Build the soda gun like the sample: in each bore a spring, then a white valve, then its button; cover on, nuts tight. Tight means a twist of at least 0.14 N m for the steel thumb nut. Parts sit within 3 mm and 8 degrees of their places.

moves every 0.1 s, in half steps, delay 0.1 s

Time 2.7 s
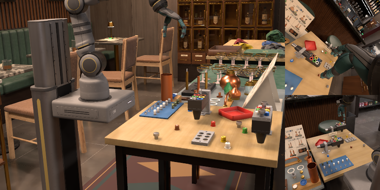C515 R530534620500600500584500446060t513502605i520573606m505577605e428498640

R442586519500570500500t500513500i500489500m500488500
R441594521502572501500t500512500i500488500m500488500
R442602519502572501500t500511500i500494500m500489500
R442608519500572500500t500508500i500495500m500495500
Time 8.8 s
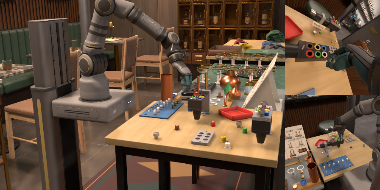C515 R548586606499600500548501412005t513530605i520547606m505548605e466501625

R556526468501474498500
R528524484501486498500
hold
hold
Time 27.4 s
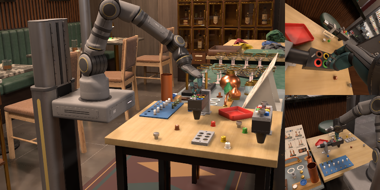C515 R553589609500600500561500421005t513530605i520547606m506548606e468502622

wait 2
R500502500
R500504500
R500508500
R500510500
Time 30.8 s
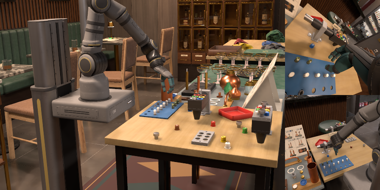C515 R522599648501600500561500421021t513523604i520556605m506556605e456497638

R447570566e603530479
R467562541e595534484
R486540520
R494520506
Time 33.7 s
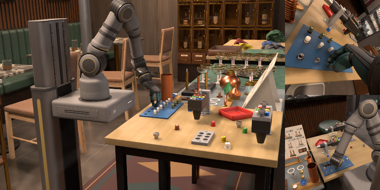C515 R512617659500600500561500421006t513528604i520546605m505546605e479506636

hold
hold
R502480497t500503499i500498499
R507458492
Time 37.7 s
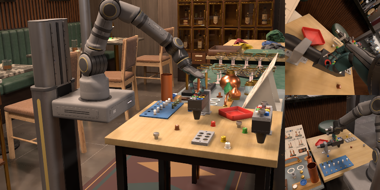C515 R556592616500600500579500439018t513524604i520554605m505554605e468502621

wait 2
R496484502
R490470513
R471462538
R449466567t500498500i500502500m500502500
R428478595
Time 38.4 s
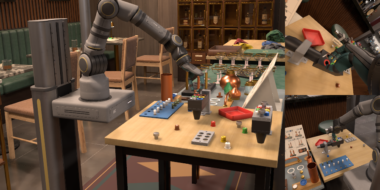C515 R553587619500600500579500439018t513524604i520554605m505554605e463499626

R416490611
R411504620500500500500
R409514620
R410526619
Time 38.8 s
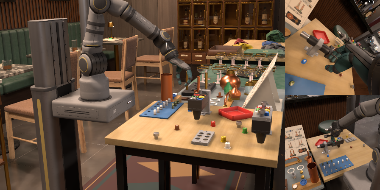C515 R540586638500600500579500439022t512522604i520556605m505556605e451496639

R412538615
R416556611
R421570602
R436584585
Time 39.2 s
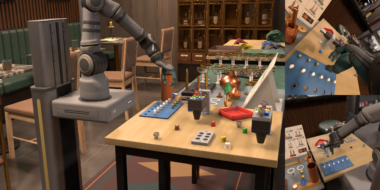C515 R525593657500600499579499439022t512522604i520556605m505556605e450496642

R452592567e657540437
R470588543e647550459
R484574523
R492548509
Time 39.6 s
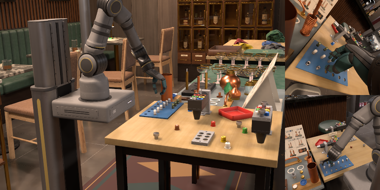C515 R517607667500600500579500439022t512522604i520556605m505556605e474503634

hold
hold
R501500498500498500500
hold
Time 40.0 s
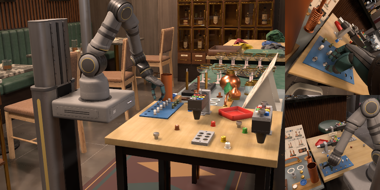C515 R516612668500600500579500439022t512522604i520556605m505556605e477505634

hold
hold
R499508497
R499516497
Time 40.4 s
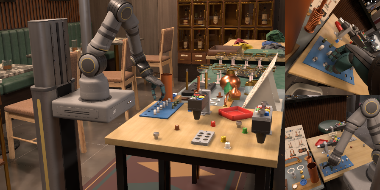C515 R516612668500600500580500440022t512522604i520556605m505556605e477505634

R499524497
R501524498
R501520498
R501514498
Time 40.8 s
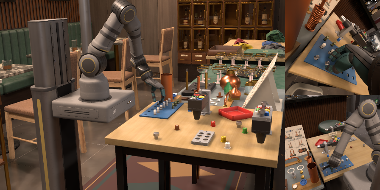C515 R516616668500600500580500440022t512522604i520556605m505556605e481507635

hold
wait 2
Rt500503500i500497500m500497500
Rt500505500i500495500m500495500
Rt500505500i500495500
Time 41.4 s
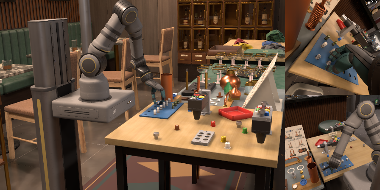C515 R516617668500600500580500440019t513523604i520555605m505555605e482508635

Rt500505500i500495500m500495500
Rt500504500i500495500m500495500
Rt500504500i500495500m500495500
Rt500504500i500494500m500495500
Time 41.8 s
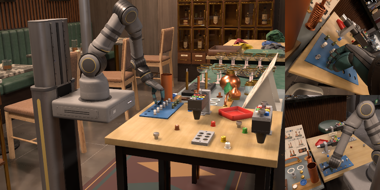C515 R516617668500600500580500440008t513528604i520549606m505549606e482508635

Rt500499500m500499500
Rt500504499i499498499m500498499
Rt501505498
Rt501508498i499498499m500497499
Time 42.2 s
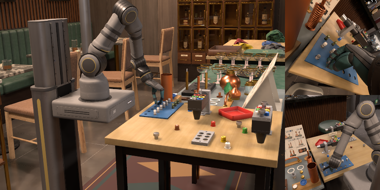C515 R516617668500600500580500440006t512528605i520546606m505547606e482508635

hold
Rt500506499
Rt500505499i500496499
hold
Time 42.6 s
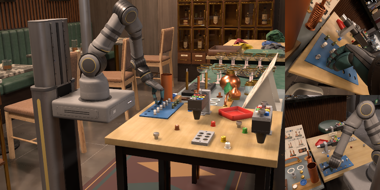C515 R516617668500600500580500440005t513529605i520547606m505547606e482508635

hold
R500482496
R503460490
R516434468
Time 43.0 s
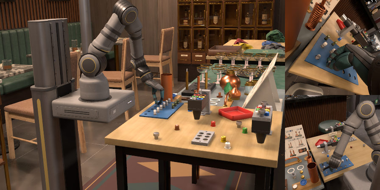C515 R516616668500600500580500439005t513529605i521546606m505547606e480506635

R530420441
R546416409502498501500
R557422387500496500500
R563432372500494500500
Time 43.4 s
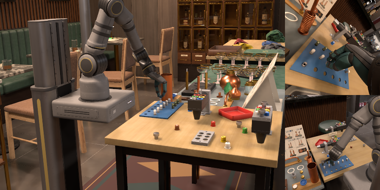C515 R522603658500600500580501440005t513529605i521546606m505547606e458497636

R569442367498494499500
R572448361498494499500
R573456360500494500500
R571462356500494500500
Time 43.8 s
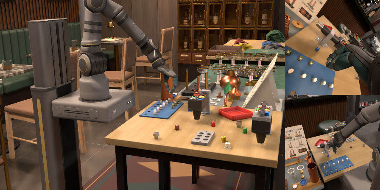C515 R533594637500600500582500442005t513529605i521546606m505547606e451496639

R571468356500494500500
R567476363498494499500
R562484374
R548498403498496499500
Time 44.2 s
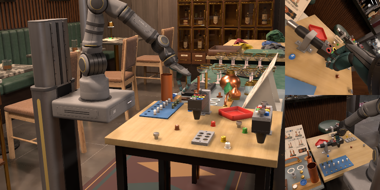C515 R545588614499600501584501445005t513529605i521546606m505547606e458498628

R533508431
R517510463
R507506483
hold
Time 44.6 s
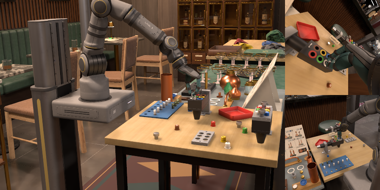C515 R550589603499600500584501446005t513529605i521546606m505547606e461500621

hold
hold
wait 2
R500500500
hold
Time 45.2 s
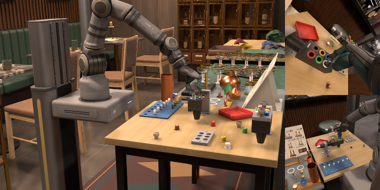C515 R550589603500600500584500446005t513529605i521546606m505547606e461500621

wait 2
R500502500
hold
R500506500
R498506499
R498508499
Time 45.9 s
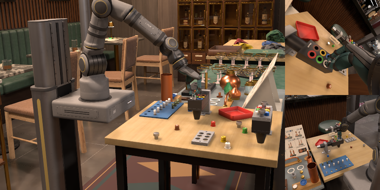C515 R550590603500600500584500446005t513529605i521546606m505547606e462500621

R500508500t501504499i499498499
Rt500501500i500499500m500499500
Rt500499500i500501500m500501500
Rt500499500i500501500m500502500
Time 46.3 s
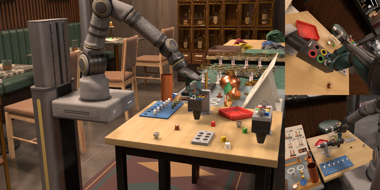C515 R550591603500600500584500446006t513529605i521547606m505547606e462500621

Rt500498500i500502500m500502500
Rt500498500i500503500m500503500
Rt500495500i500507500m500506500
Ri500507499m500506499
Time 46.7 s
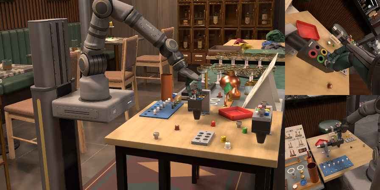C515 R550591603500600500584500446010t513527605i521549606m505550606e462500621

Rt500498499m500504499
Ri499502500
hold
hold
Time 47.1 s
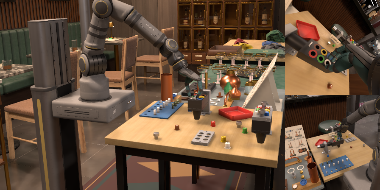C515 R550591603500600500584500446018t513524604i520555606m505555605e462500621

R495490509
R488480525
R474480561
R462490596t500498500i500502500m500501500
R451504627
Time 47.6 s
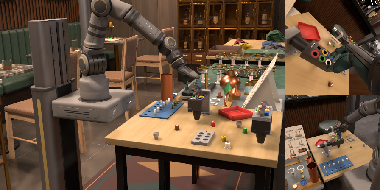C515 R548589609500600500584500446018t513524604i520555606m505555605e458498627

R444514643
R441522648
R438526649
R441532648
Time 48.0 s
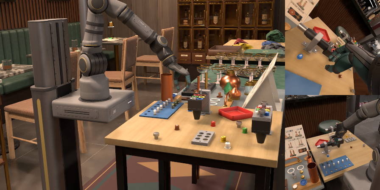C515 R539591632500600500584500446022t513522604i520557606m505556605e453496638

R441536648
R442544647e557508473
R442548642e595520461
R448558632
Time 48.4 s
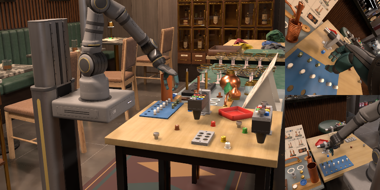C515 R528597657500600499584500446022t513522604i520557606m505556605e459498636

R455564617
R467566587
R478558554
R488538525
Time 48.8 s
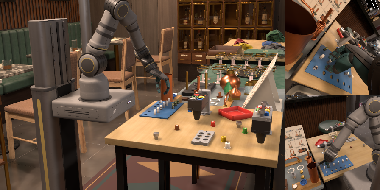C515 R521608675500600500584500446022t513522604i520557606m505556605e479506636

R495520509
hold
hold
hold
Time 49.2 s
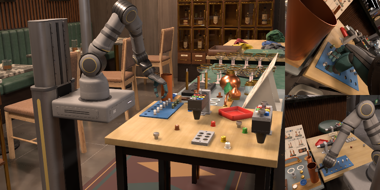C515 R520611678500600500584500446022t513522604i520557606m505556605e482508637

hold
hold
R502498497
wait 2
R499498497
R499498497
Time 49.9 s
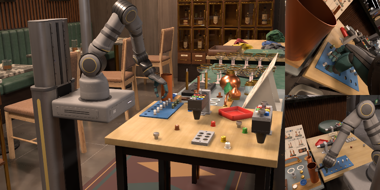C515 R520611677500600500584500446022t513522604i520557606m505556605e482507637

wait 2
R501508498
R500518500
R500526500
R499528497
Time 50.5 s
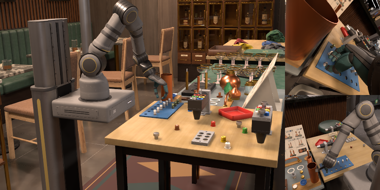C515 R520614677500600500584500446022t513522604i520557606m505556605e483509638

R499522497
R499516497
hold
hold
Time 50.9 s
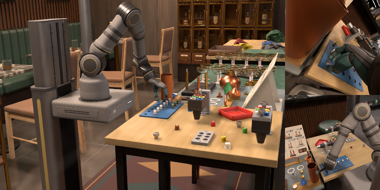C515 R520617677500600500584500446022t513522604i520557606m505556605e486511639

hold
Rt500502500i500496500m500497500
Rt500505500i500494500m500495500
Ri500494499
Ri500493499m500495500
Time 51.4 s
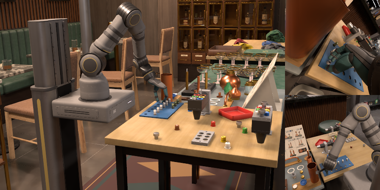C515 R520617677500600500584500446015t513525604i520553606m505553605e486511639

Rt500503500i500494500m500495500
Rt500503500m500495500
Rt500503500i500495500m500495500
Rt500499500m500495500
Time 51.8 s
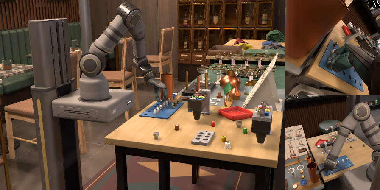C515 R520617677500600500584500446007t513528604i520547606m505547606e486511639

Rt500503499i500498499m500499499
Rt500504499m500499498
hold
hold
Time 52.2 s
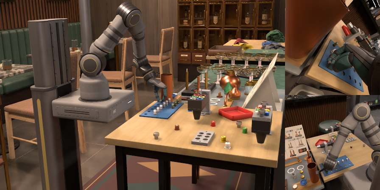C515 R520617677500600500584500446006t513528604i520546605m505547605e486511639

hold
R501480498i499498499
R503456495
R510422483e431452476
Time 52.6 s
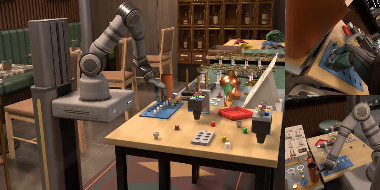C515 R520616677500600500584500446006t513528604i520546605m505547605e484509638

R520398465501498498500e396440472
R537386441
R551388416500496500500
R565400397
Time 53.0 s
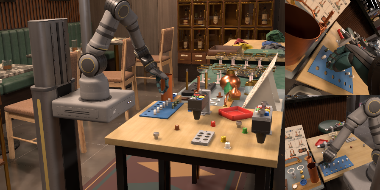C515 R524599672500600501585500447006t513528604i520546605m505547605e464499635

R572414385500494500500
R579428377498494499500
R585438371498494499500
R585452367498494499500
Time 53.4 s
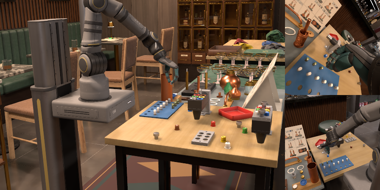C515 R536586654500600501586500449006t513528604i520546605m505547605e450496642

R585466362
R586482361500494500500
R585496362
R580520371500494500500
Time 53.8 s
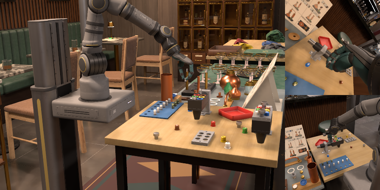C515 R550580632500600501588500452006t513528604i520546605m505547605e458498629

R569538390
R547552423
R528554456498498499500
R513538482
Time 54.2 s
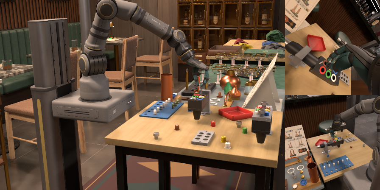C515 R561586614500600501589501454006t513528604i520546605m505547605e468503617

R503520495
R501506498
hold
hold
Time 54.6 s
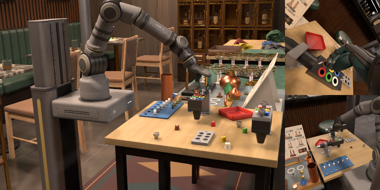C515 R562589613500600500589500454006t513528604i520546605m505547605e470504616

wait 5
R499502502
hold
R499506502
R500508500
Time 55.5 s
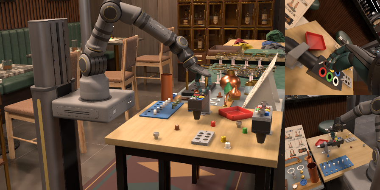C515 R562590614500600500589500454006t513528604i520546605m505547605e470504617

R500510500
R501510498t501503499i500499500m500499500
Rt500501500
Rt500499500i500501500m500501500
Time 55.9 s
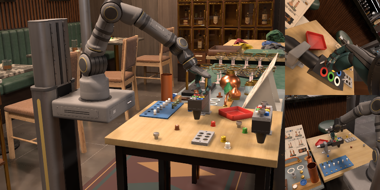C515 R562591614500600500589500454006t513528604i520546605m505547605e471505616

Rt500498500m500501500
Rt500498500i500502500m500502500
Rt500497500i500503500m500503500
R498500499t500496500i500504500m500504500
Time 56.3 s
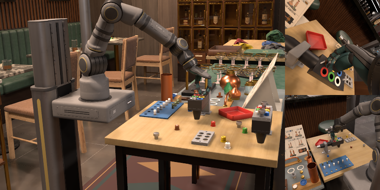C515 R562592614500600500589500454009t513526604i520547605m505549605e471505616

Rt500498500i500506500m500505500
Ri500505500
hold
Ri500502500
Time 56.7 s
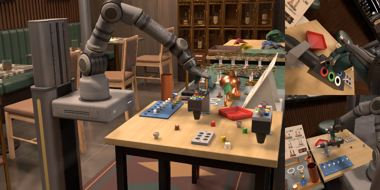C515 R562592614500600500589500454017t513524604i520553605m505554605e470505616

Rm500501500
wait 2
R492488502500506500500
R479478504500512500500
R451478513500528500500
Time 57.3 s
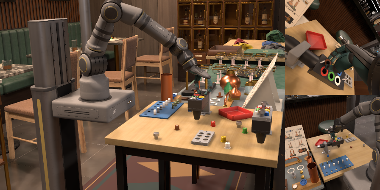C515 R561590614500600500588500452018t513524604i520555605m505555605e469504618

R424490518500544500500t500499500i500501500m500501500
R400504527500560500500
R386514528500568500500
R378524530500572500500
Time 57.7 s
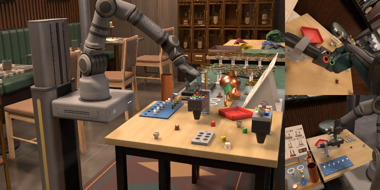C515 R547590618501600500570500429020t513523604i520555605m505556605e462499628

R375530531500574500500
R375540531501574503500
R377548532501574503500
R385558530501570503500
